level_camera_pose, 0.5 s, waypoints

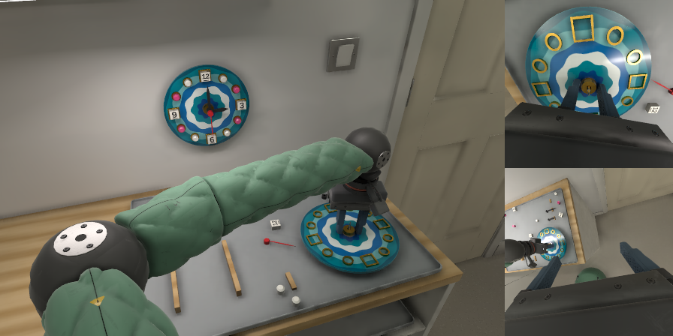R 539 232 586, -26 93 28, 94 17 30, 110. L 212 538 538, -1 100 0, -100 -1 5, 33. Camera 583, -1 57 82, 100 2 0
R635558396474593528594517530110 L553635385499600500400499505033

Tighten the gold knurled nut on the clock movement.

R635558397 L553635384499600499446499416033
